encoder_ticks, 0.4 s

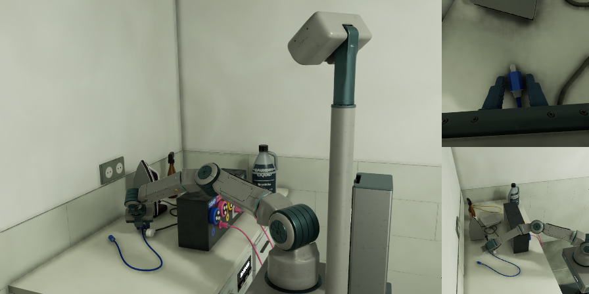R joints 33 77 47 51 87 -61 90, 780 -314 16, 25 -57 -78, -92 -39 0, 33. Torso joints 586. Base. Camera -157 1057 698, 37 -91 -20, -93 -38 -2
2425,2928,2583,2624,3040,1350,3074,33,586,0,0,2048

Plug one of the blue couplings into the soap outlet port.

2421,2937,2580,2614,3036,1355,3074,0,586,0,0,2048
